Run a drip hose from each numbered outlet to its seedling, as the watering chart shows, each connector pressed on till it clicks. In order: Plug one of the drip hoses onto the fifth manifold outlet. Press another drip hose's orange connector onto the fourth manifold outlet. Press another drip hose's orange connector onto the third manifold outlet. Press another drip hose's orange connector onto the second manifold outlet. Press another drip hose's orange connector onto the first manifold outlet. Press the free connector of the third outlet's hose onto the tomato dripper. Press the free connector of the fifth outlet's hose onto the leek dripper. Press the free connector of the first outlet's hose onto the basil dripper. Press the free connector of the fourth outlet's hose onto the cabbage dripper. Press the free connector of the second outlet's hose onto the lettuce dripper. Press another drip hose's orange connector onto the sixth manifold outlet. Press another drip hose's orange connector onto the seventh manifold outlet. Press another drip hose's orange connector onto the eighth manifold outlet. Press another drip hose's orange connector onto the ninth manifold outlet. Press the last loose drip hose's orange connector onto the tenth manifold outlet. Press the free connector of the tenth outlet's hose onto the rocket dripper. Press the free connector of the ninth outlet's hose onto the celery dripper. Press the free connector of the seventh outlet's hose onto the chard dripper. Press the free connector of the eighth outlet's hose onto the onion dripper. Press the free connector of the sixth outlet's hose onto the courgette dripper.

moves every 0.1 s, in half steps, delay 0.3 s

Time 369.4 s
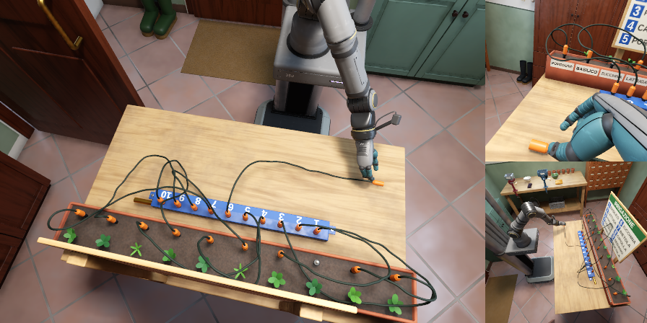C565 R587711333550583474455499411012t513522605i512556606m505536562e537610398

hold
hold
hold
R497498501
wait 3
R505506491500486500500
R511512483500472500500
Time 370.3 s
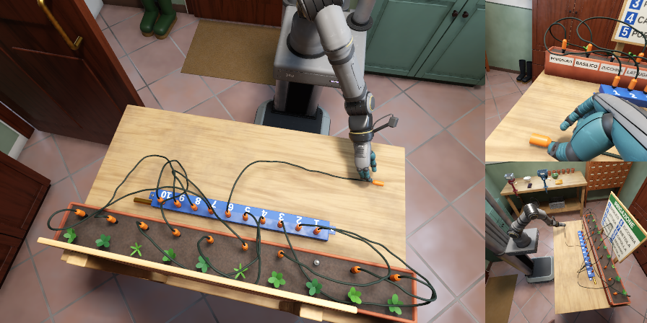C565 R586713333551582473454500411012t513522605i512556606m505536562e536612397

R515522479500462500500
R517530480500464500500
R515536488500476500500
R511536492e482544477
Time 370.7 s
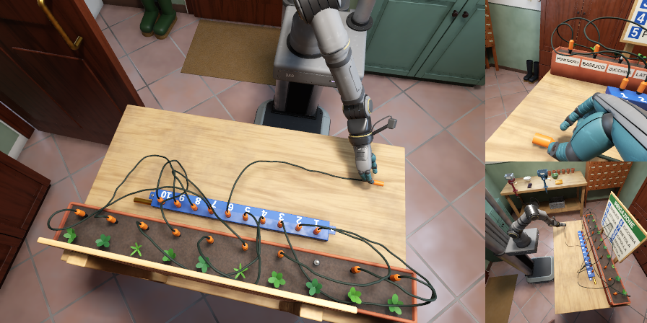C565 R588714332553582479463500407012t513522605i512556606m505536562e535613396

R505526498e489530486
Re495516493
hold
Ri500501500
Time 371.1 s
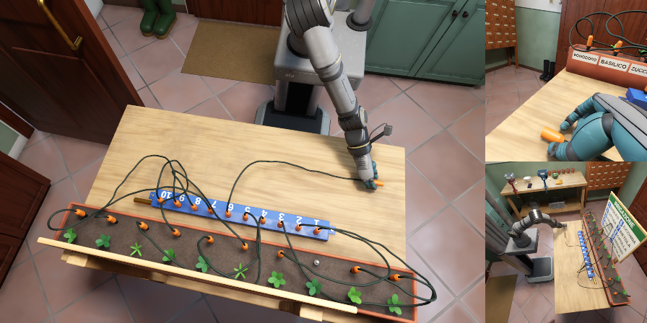C565 R591720330555582486476500403012t513522605i512556606m505536562e531620392

Rt499501500
Rt499503500i500497500
Rt499505500i500495500
R500502500t499505500
Rt499505500i500494500
Rt499505500i501494500
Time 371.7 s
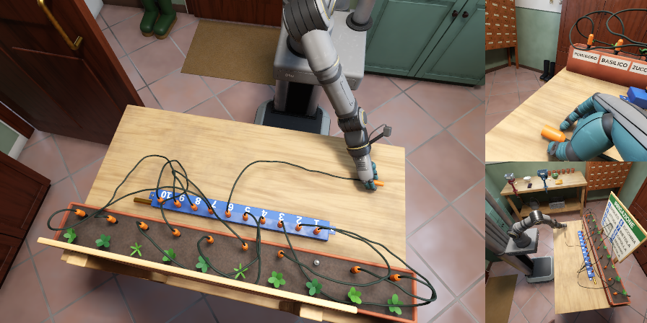C565 R591721330555582486476500403011t514522605i513556606m505536562e531622391

Rt499506500i501494500
R499498502t499502499
R499474502t499509497i501490497
R498448499499498502500t501517493i503482492m501500497
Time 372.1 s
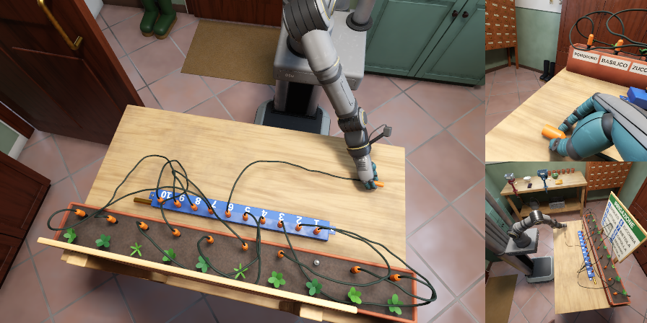C565 R591720329555582486475500403004t514527605i513551606m505536562e531622391

R489426495496492512500i503484493
R478424491494488524500t501511497i501490496
R471434487492482534500m500500497
R467444485490480537500t502510497
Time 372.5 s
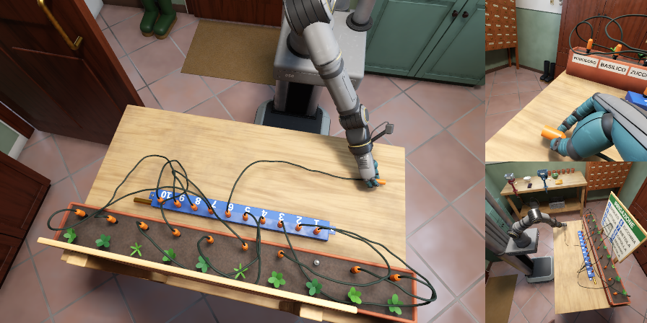C565 R591715329555582486476499403002t513528605i515549606m505536561e531619393

R466450483489480539500m500500497
R466454483489480539500
R466456483488480541500
R464458482488480541500m500500498
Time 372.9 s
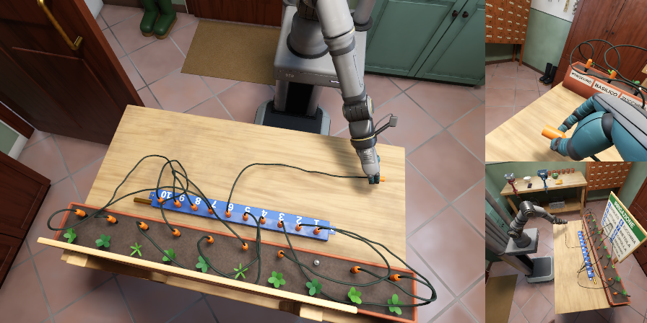C565 R585705327540591486487491401003t513528605i513549606m506537557e538607401

R464458479488480541500
R465462476489480539500
R466464474489480539500m500501498
R465466471489480539500
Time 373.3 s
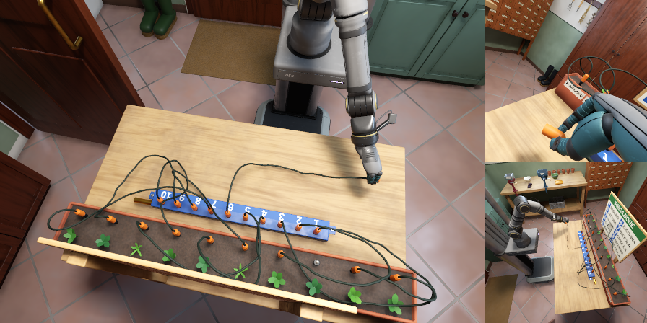C565 R579698324519597483503482402003t514528605i513549606m506537555e545601407

R465468471490480542500t501513496i502488496
R465470468490480542500t501511497i501490497
R465472467488480541500t501513496i502488496
R465474464488480541500t501510497i502490497
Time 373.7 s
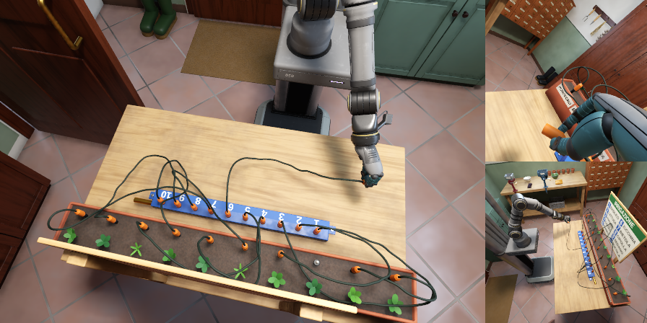C565 R573692319498597478519478404003t514528605i513549606m506538553e551599410

R465476464489480539500t501512496i502487495
R465478464489478539500t501511496i502488495
R465478464489478539500t501510497i502490496
R465478464488480541500t501512496i502489496
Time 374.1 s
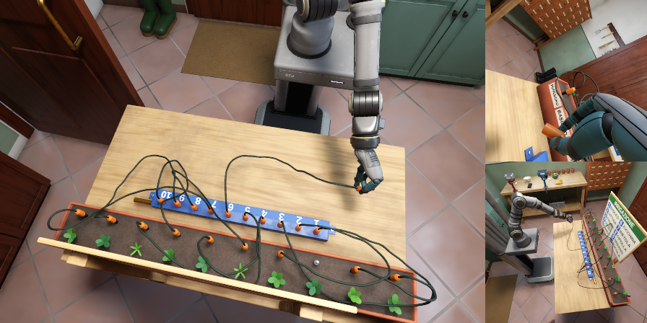C565 R566687313478593470536479409003t514528605i513550606m506538553e556599411

R465476464488480541500t501511497i502490497
R463478463488480541500i501490497
R460478459488480541500
R457478453489480539500
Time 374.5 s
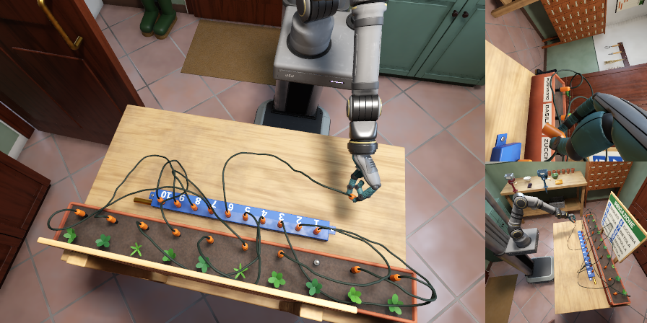C565 R560683307461583460552484416003t514528605i514549605m506538553e558600410

R452482440488480537500
R448484426487482534500t500510497i502489496
R445492414490486524500t499512496i502487495
R446498407493490514500t500514495i503485494
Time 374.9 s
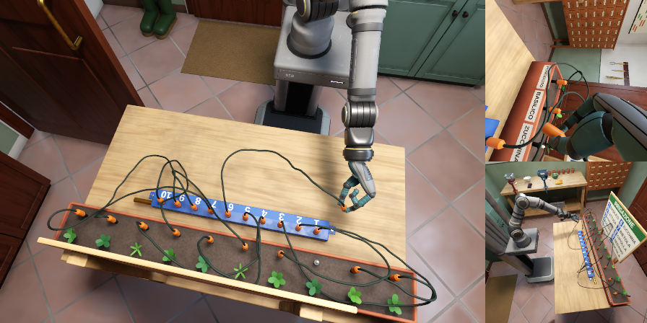C565 R553679299448569449565493424003t515528605i513550606m506538553e558602407

R448504404495496504500t500516494i503483493
R453512408496498498500t500518493i503481492
R461530426t501520492i504480491
R470546449497500496500t501521491i503478490
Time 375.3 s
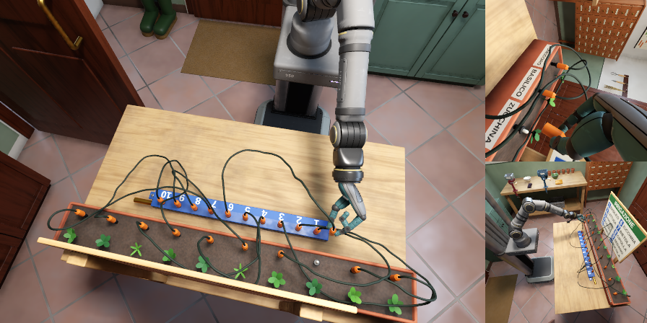C565 R545677286444559442571498429003t515528605i513549606m506538553e553609399

R482540473
Ri504479490
R499506497t502514495i503485494
Rt502509497i502490496
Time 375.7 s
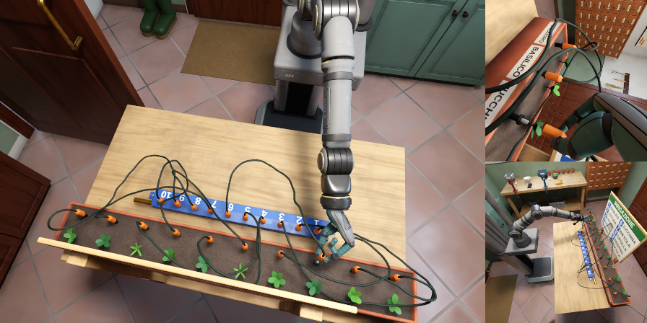C565 R538682271444558441571497430002t513529604i513549605m506538553e546621389

Rt501509497
hold
hold
hold
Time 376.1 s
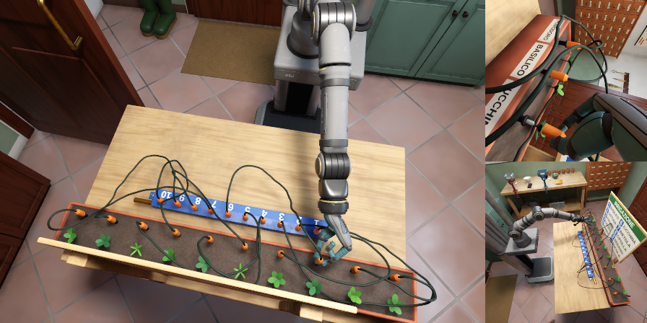C565 R537684271444558440571496430003t514528604i514549605m506538553e545624388

hold
hold
R500508500504500506500
R502516501509498514500
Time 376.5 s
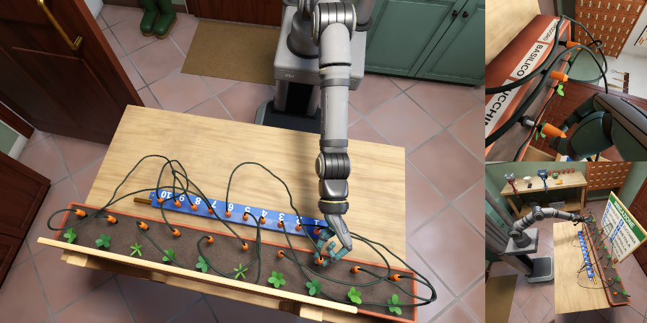C565 R537684271445558440571496430003t514528604i514549605m506538553e545624388

R502520501
R502518501505500507500
R497518501
R497516501
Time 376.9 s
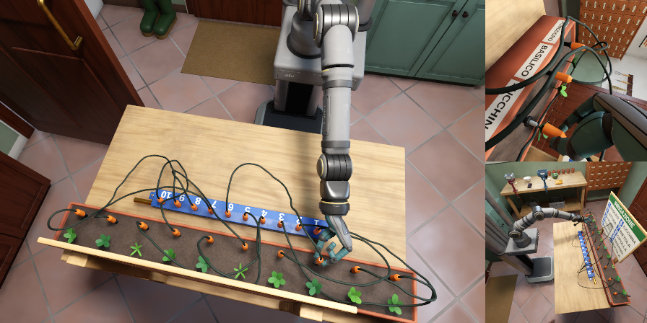C565 R538686271442557442572501430003t514528604i514549605m506538553e546625387

hold
R499506502
hold
hold
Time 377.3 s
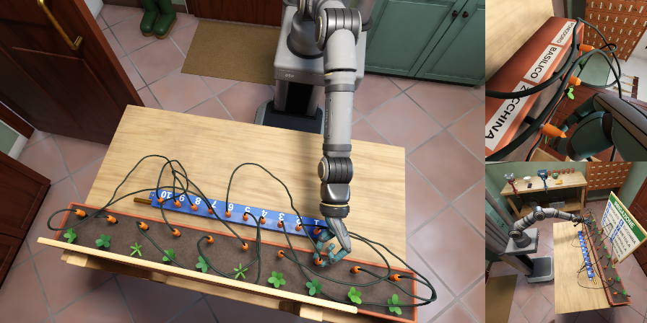C565 R537689271441557443571503430003t514528604i514549605m506538553e548627386

hold
R498500499t501511497i502489497
Rt501513496i502486496
Rt501515495i502484494
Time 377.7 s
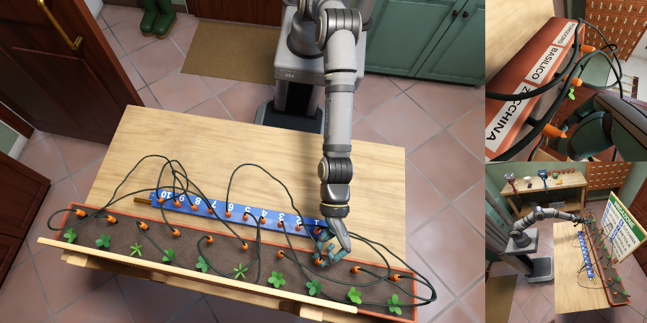C565 R538689271441557443571503430003t514528604i514550605m506538553e548627386

Rt502517494i503482493
Rt502515495i503484494
Rt501510497i501490496
Rt500512496i496487494
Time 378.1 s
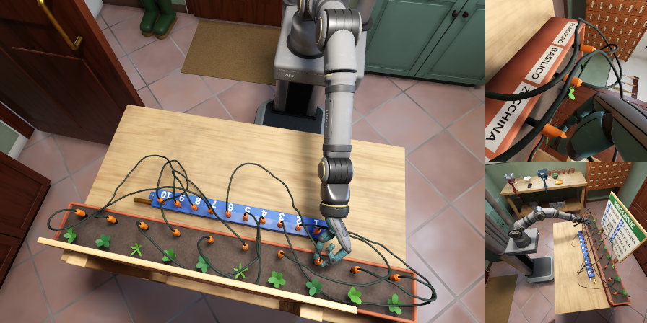C565 R538689271441557443571503430003t514528604i513549606m506538553e548627386

Rt501514495i500485493
Ri501486495
R499502502t502513496i502488496
R496512503496500495500t502515495i502485495
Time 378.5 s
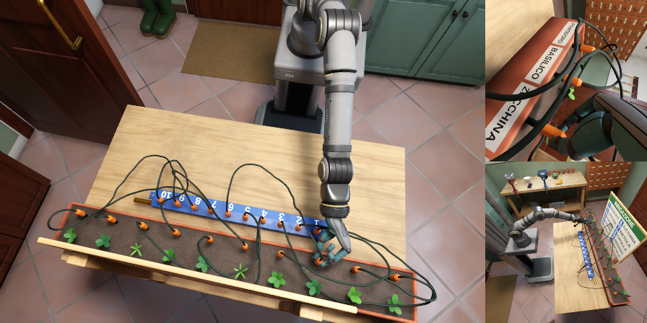C565 R538689271441557443571503430003t514528604i513549605m506538553e548627386

R495522504491500491500
R493532505490500488500t502518493i503481492
R493536505491500491500t503521491i504478490
R494532504495500493500t505524490i504474487
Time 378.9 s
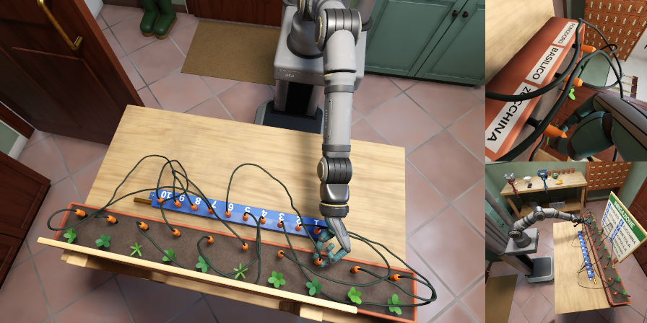C565 R537690271442557442571501430002t514528604i513549606m506538553e548627386

R492526503501500498500t505525488i499472485
R494514499509500505500t508528486i504469482
R496498495512500511500t509529485i507468481
Rt509529485
